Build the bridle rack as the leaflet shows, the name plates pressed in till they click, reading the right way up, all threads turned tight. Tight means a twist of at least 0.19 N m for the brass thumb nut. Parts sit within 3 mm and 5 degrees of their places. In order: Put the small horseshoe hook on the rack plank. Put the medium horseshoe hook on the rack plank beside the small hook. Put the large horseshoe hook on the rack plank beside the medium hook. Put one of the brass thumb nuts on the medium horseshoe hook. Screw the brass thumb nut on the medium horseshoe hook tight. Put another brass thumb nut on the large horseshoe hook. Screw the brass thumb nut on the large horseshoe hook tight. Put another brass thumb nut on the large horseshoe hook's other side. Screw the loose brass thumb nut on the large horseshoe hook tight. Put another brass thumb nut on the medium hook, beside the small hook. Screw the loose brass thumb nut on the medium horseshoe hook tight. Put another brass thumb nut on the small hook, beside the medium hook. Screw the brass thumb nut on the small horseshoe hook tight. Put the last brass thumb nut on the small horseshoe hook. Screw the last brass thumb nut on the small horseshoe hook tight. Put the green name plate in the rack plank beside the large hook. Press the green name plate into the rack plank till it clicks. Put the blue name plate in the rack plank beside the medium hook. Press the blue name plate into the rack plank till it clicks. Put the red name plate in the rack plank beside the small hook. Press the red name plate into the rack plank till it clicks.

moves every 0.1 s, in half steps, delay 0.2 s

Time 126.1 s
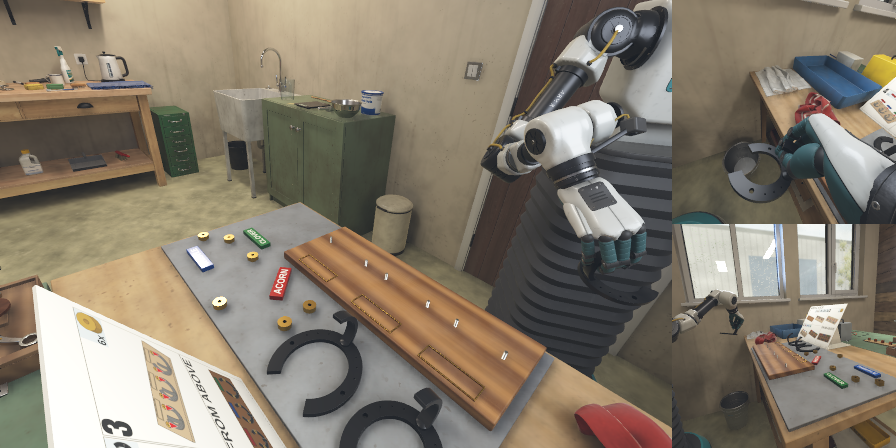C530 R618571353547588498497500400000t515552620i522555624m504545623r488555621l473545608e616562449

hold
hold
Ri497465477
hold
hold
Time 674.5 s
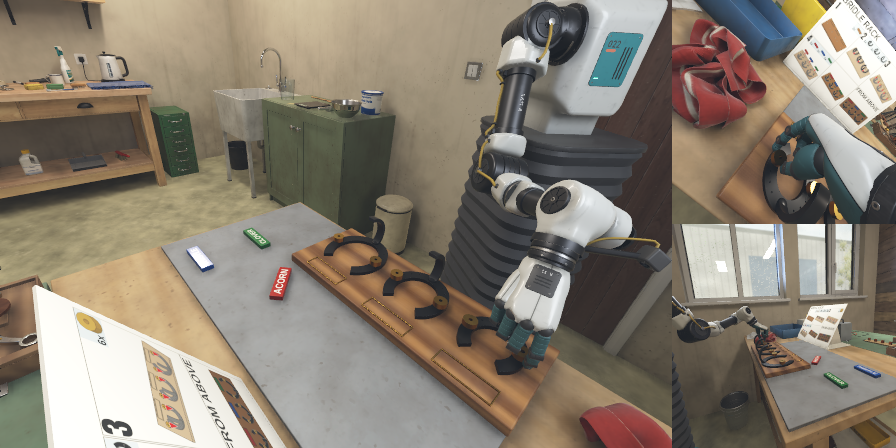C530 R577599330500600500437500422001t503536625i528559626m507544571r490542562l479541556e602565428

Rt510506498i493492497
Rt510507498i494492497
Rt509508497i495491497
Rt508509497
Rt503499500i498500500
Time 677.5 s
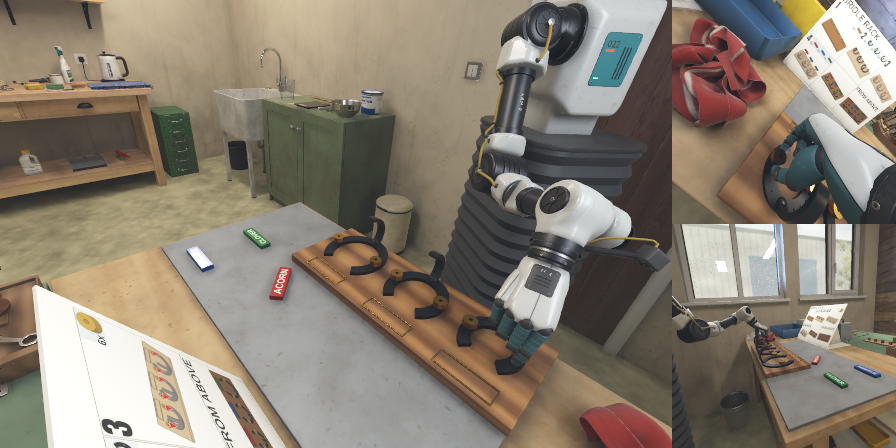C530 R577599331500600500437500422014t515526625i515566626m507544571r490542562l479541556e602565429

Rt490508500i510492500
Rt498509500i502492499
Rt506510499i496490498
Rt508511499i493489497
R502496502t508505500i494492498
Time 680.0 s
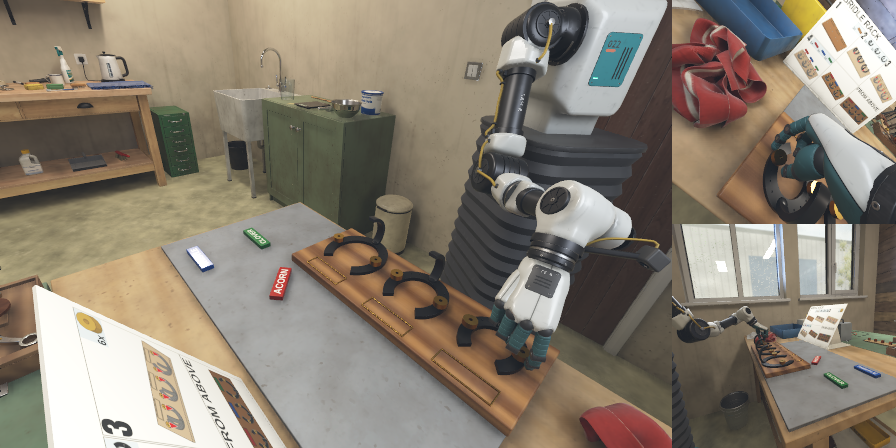C530 R577599331500600500437500422002t499534625i530559626m507544571r490542562l479541556e602565429

Rt509504499i495493497
Rt509504499i494493497
Rt510505498i494493496
Rt510505498i493492497
Rt510507498i494491497
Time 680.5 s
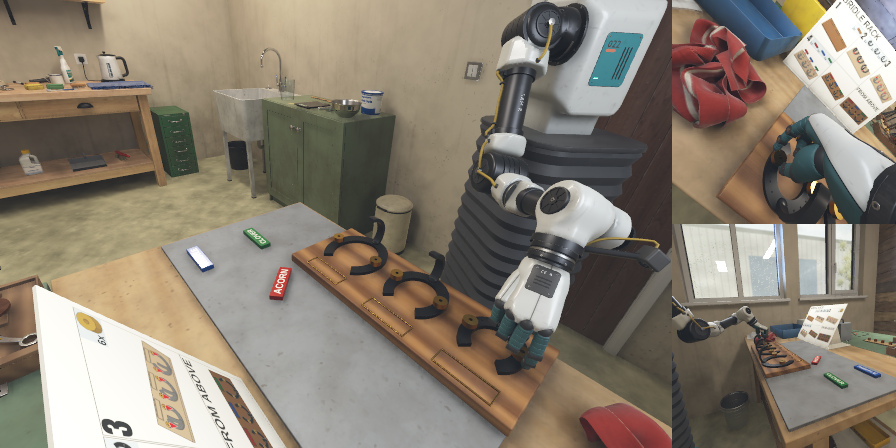C530 R577599330500600500437500422003t504534625i526561626m507544571r490542562l479541556e602565429

Rt509508498i494491497
Rt508509497
Rt504499500i498500500
Rt502497500i500503500
Rt501495500i499505500
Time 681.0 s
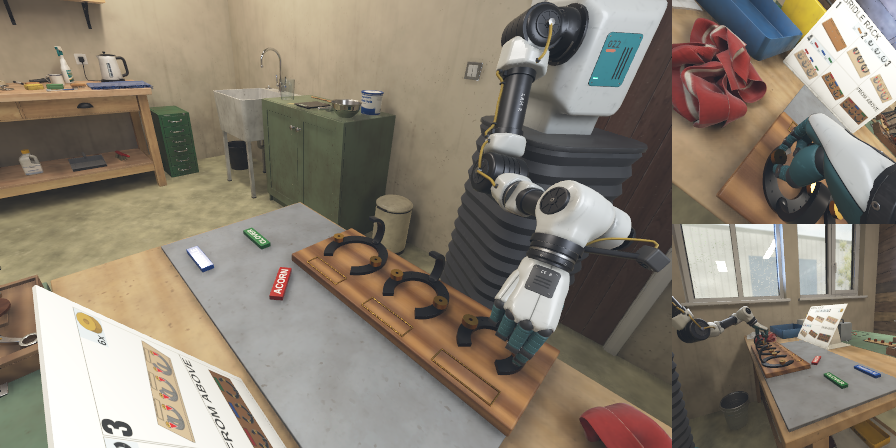C530 R577599331500600500437500422009t514530625i515563626m507544571r490542562l479541556e602565429

Rt498496499i501503499
Rt492499500i507501500
Rt486504500i513496500
Rt485508500i514493500
Rt491509500i509492500
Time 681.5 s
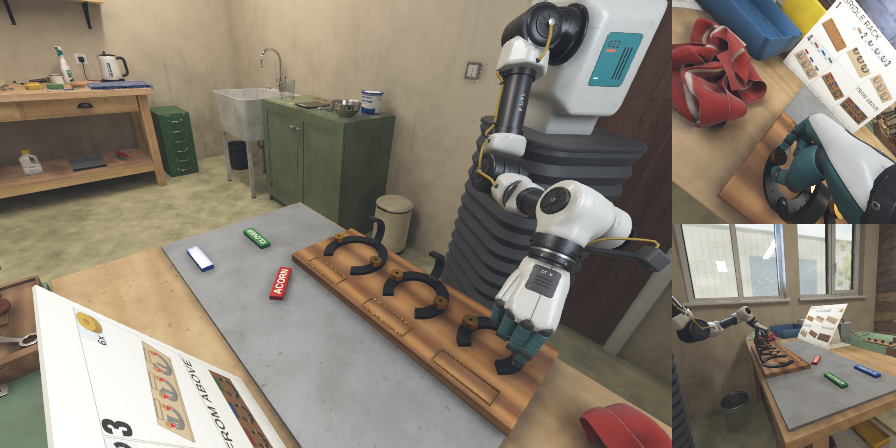C530 R577599331500600500437500422016t514525625i516567625m507544571r490542562l479541556e602565429

Rt500509500i501492499
Rt507510499i495490498
Rt509510499i494490497
Rt508504500i495492498
Rt508504500i495493498
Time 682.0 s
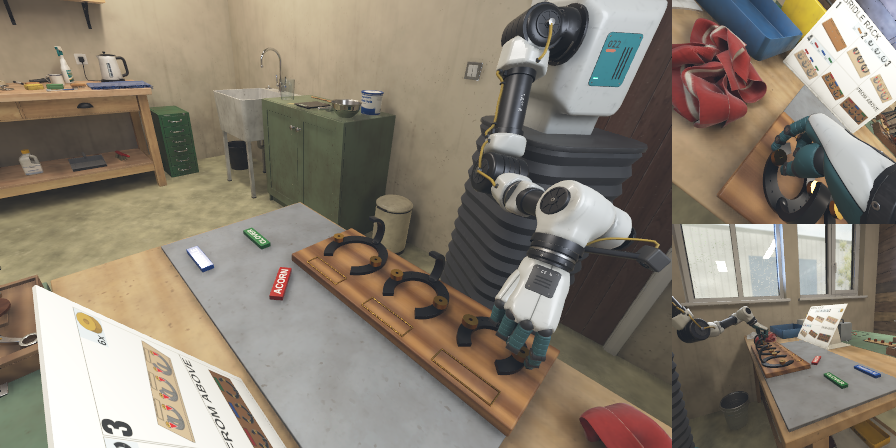C530 R577599331500600500437500422000t501536625i529558626m507544571r490542562l479541556e602565429

Rt508504499i494494497
Rt509504498i494494496
Rt510505498i494493497
Rt511506498i494493497
Rt510507497i494492497
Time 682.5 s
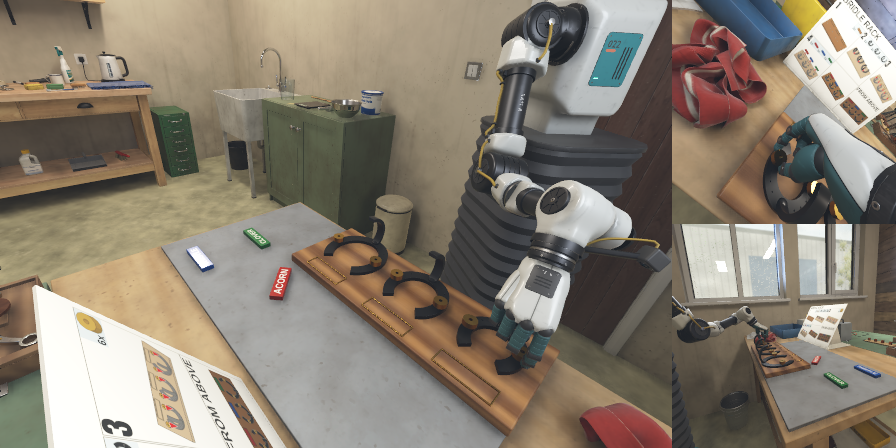C530 R577599330500600500437500422004t505533625i525560626m507544571r490542562l479541556e602565429

Rt510509497
hold
Rt503499500i498502500
Rt502496500i499505500
Rt500496500
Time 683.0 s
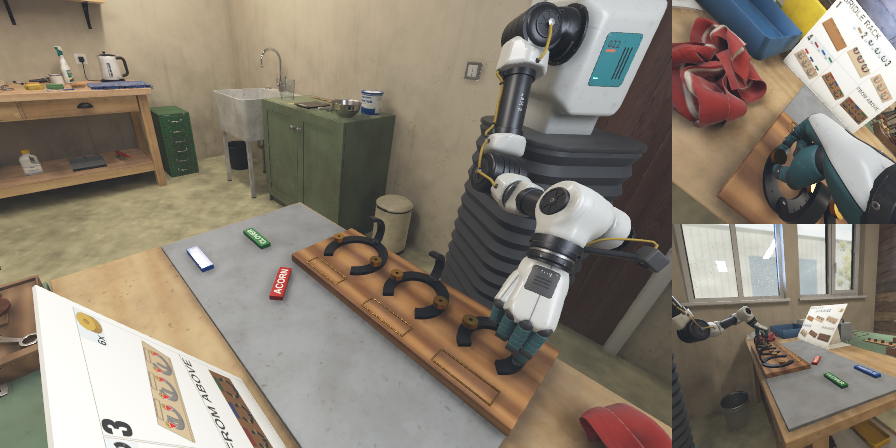C530 R577599331500600500437500422009t514529625i516563625m507544571r490542562l479541556e602565429

Rt495498500i505502500
Rt488502500i511498500
Rt485506500i514494500
Rt488508500i511492500
Rt496509499i504492499
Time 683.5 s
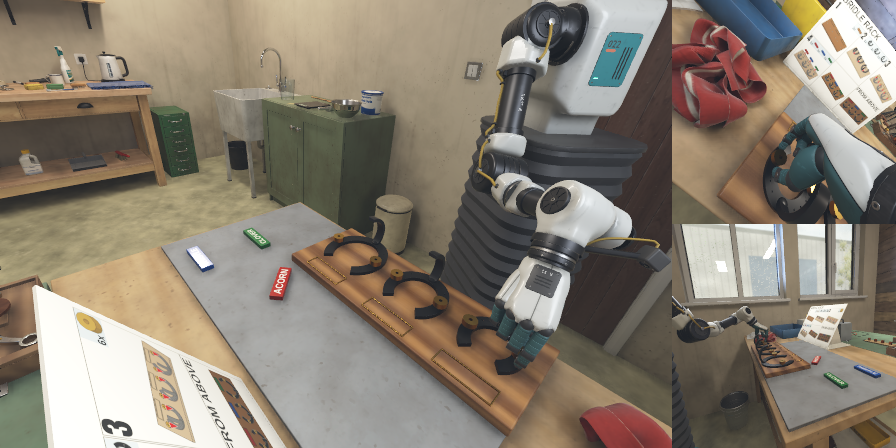C530 R577599331500600500437500422015t510525625i520567626m507544571r490542562l479541556e602565429

Rt504510499i497491498
Rt508510499i493490497
Rt509505500i494492498
hold
Rt509504500i495493498
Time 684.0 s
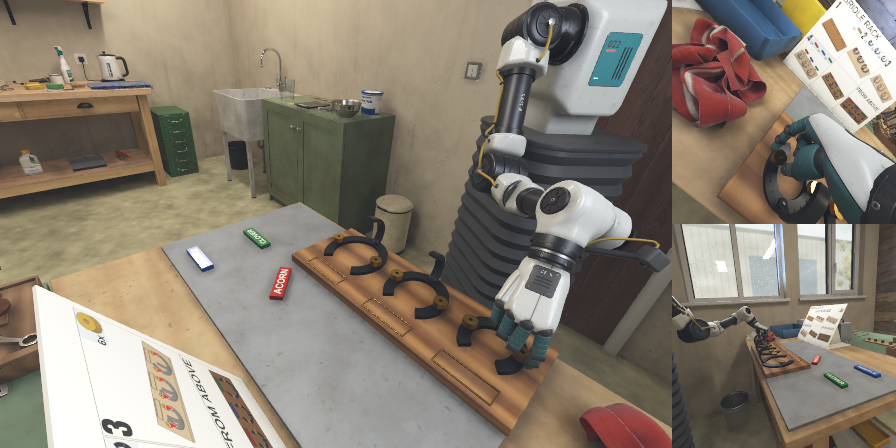C530 R577599330500600500437500422000t501536624i529558625m507544571r490542562l479541556e602565429

Rt510504499i495493497
Rt511505498i494493496
Rt511505498i494493497
Rt511507498i494492497
Rt510508498i494491497
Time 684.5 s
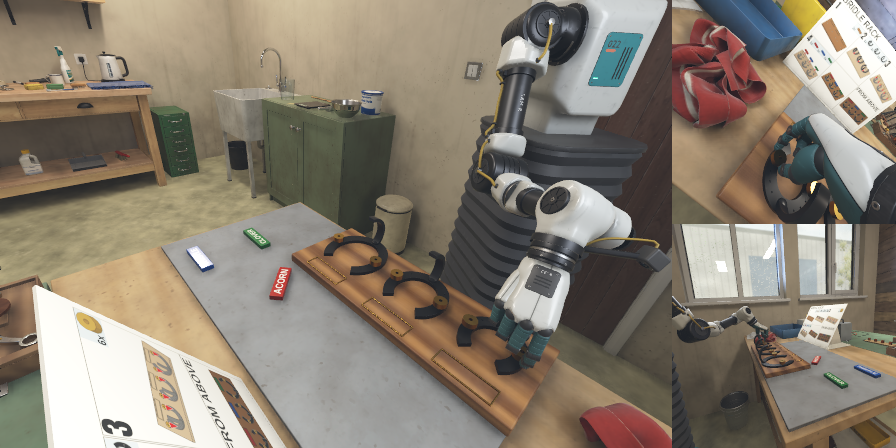C530 R577599330500600500437500422004t505533625i524561626m507544571r490542562l479541556e602565429

Rt509509497
Rt505498500i498501500
Rt503496500i499504500
Rt502495500i499505500
Rt498496500i503503500
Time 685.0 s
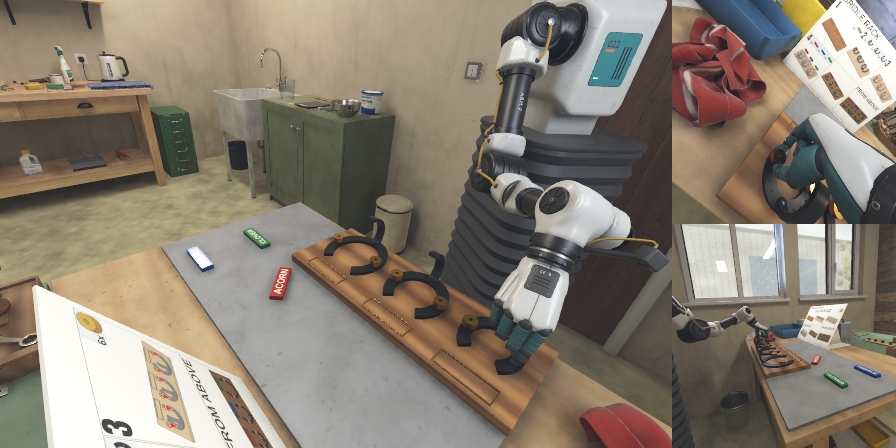C530 R577599331500600500437500422009t513530625i515563626m507544571r490542562l479541556e602565429

Rt491500500i509500500
R500498502t485504500i513495500
Rt485508500i513493500
Rt492509500i507492500
Rt502510500i500491499
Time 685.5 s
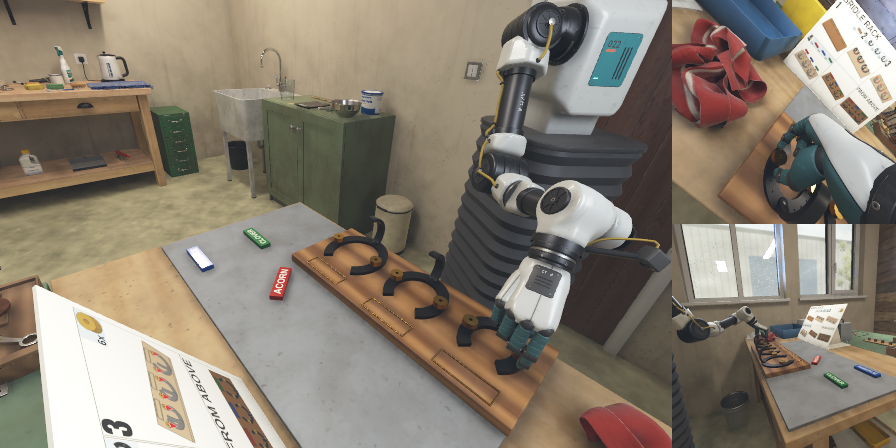C530 R577599331500600500437500422014t507526625i523566626m507544571r490542562l479541556e602565429

Rt508511499i494490497
Rt509509499i494489497
Rt508504499i494492497
Rt509503499
Rt509503499i494493497
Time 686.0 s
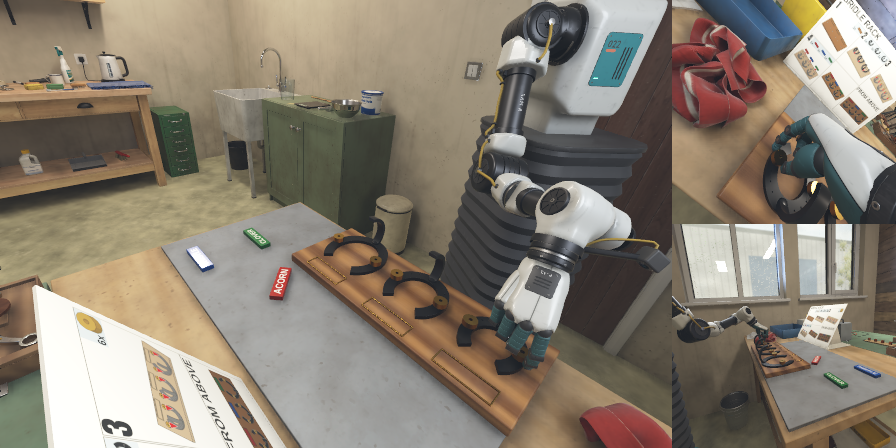C530 R577599330500600500437500422000t501537625i529559626m507544571r490542562l479541556e602565429

Rt510504499i494493497
Rt510505498i493492496
Rt510506498i493492497
Rt510508498
Ri497490497
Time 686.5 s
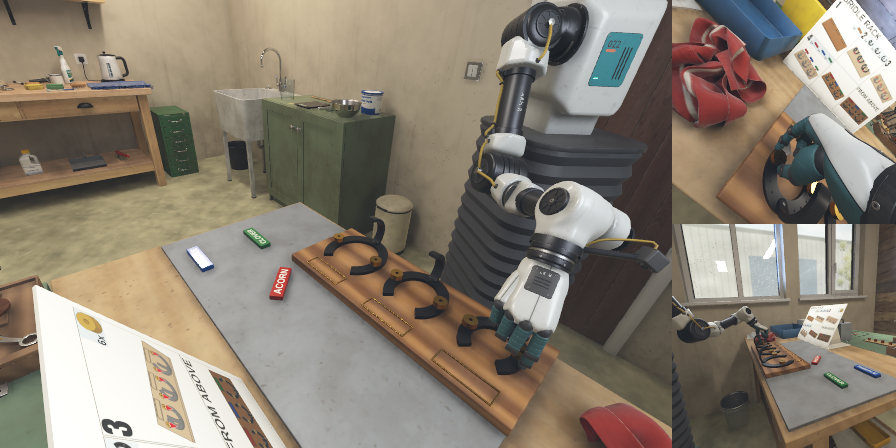C530 R577599330500600500437500422006t507532625i522562626m507544571r490542562l479541556e602565429

Rt507510497i499490497
Rt502497500i498502500
Rt502495500i499505500
Rt499495500i500504500
Rt493498500i506502500
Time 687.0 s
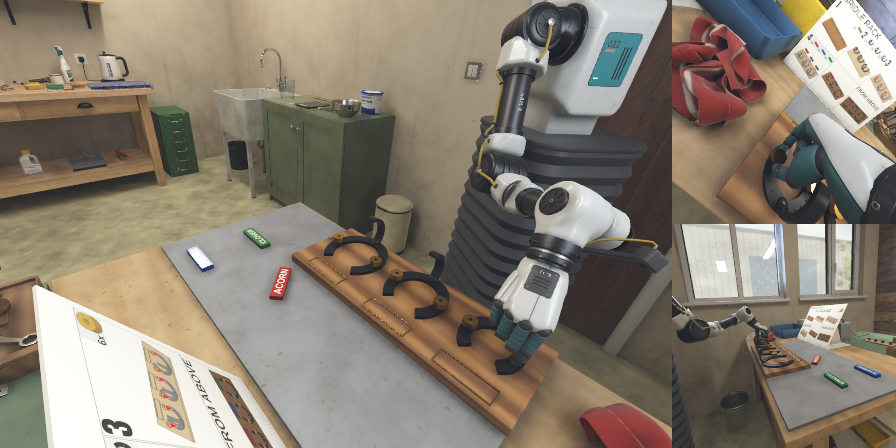C530 R577599331500600500437500422010t515529625i515563626m507544571r490542562l479541556e602565429

Rt487503500i512497500
Rt485507500i515493500
Rt490508499i510492499
Rt498509499i502492499
Rt505510499i496491498
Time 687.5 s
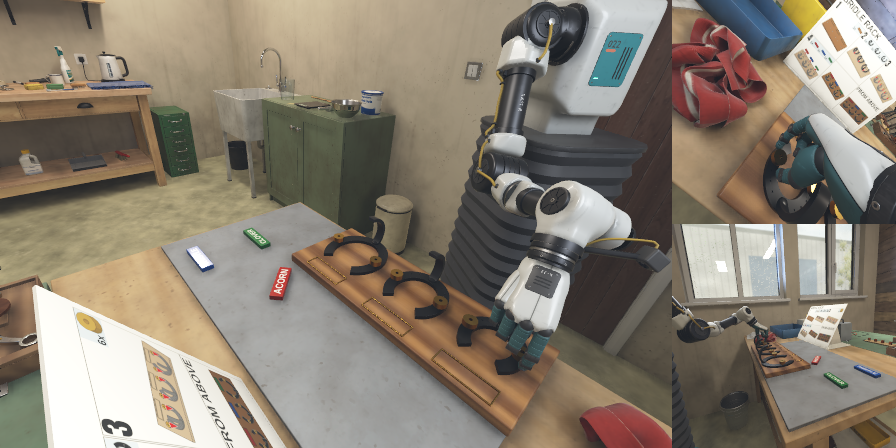C530 R577599331500600500437500422012t503528625i527564626m507544571r490542562l479541556e602565429

Rt508510499i494490497
Rt508505500i495492498
Rt508504500i495493498
Ri495494498
Rt509504499i494494497
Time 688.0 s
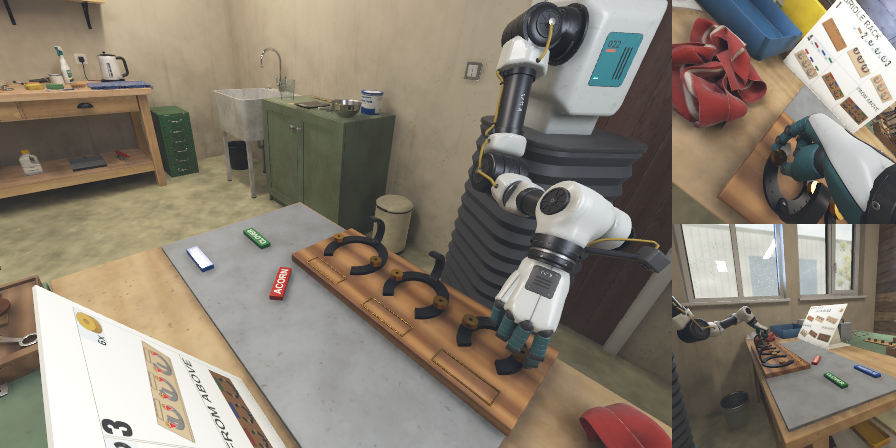C530 R577599330500600500437500422000t502537624i528558626m507544571r490542562l479541556e602565429

Rt510504498i493493496
Rt511505498i493493497
Rt511507498i494492497
Rt510509497i496491497
hold
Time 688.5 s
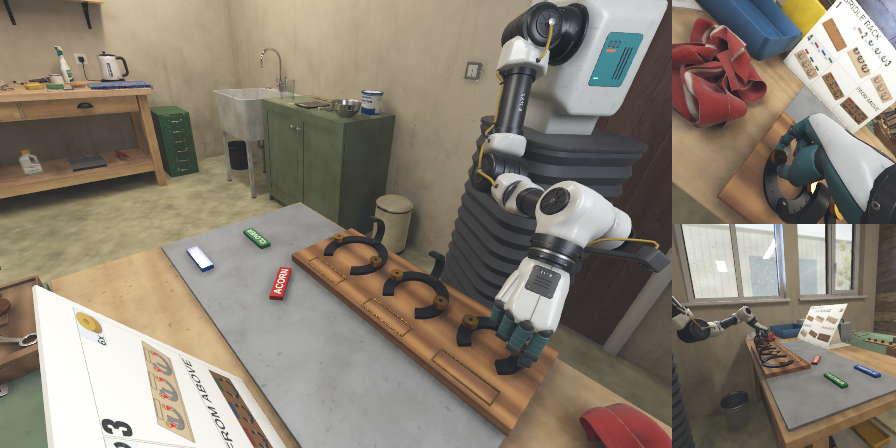C530 R577599330500600500437500422007t508531625i521562626m507544571r490542562l479541556e602565429

Rt503499500i498501500
Rt502496500i499505500
Rt501495500
Rt496497500i503503500
Rt489501500i510499500
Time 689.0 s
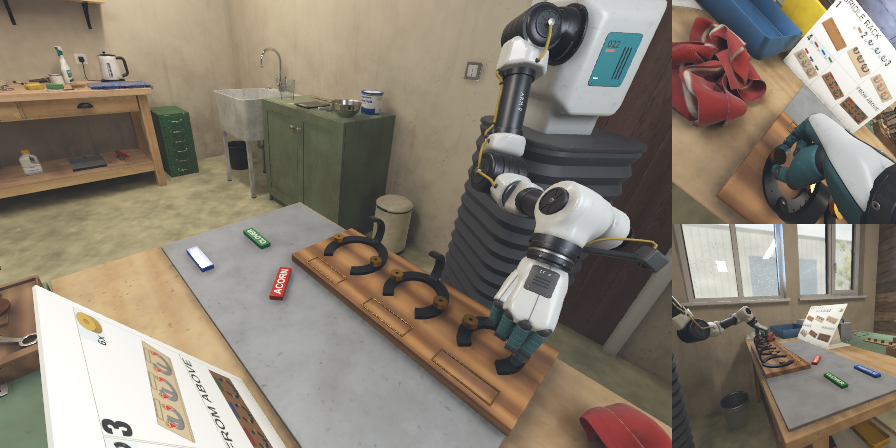C530 R577599331500600500437500422012t514527625i515564626m507544571r490542562l479541556e602565429

Rt485506500i514495500
Rt487508500i513493500
Rt494509499i505492499
Rt503510499i498491498
Rt508511499i494489497
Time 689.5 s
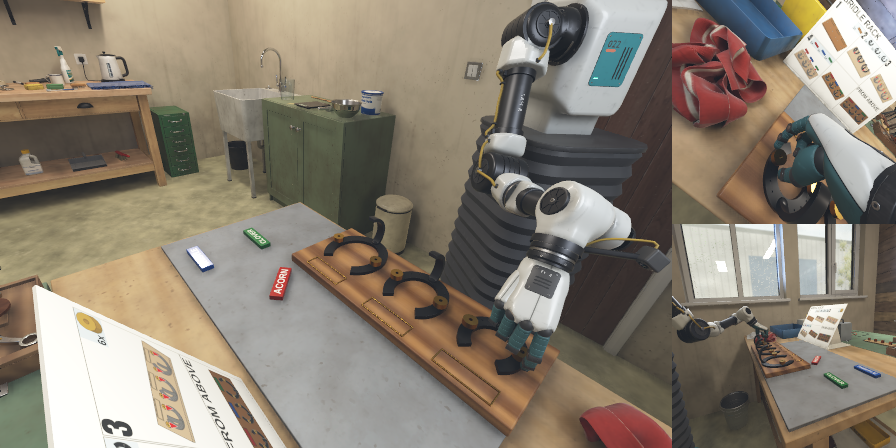C530 R577599331500600500437500422009t500529625i529563626m507544571r490542562l479541556e602565429

Rt509506500i494491498
Rt508504500i495492498
Rt509504500i495493498
Rt509504499i494493497
Rt510504499i494493497
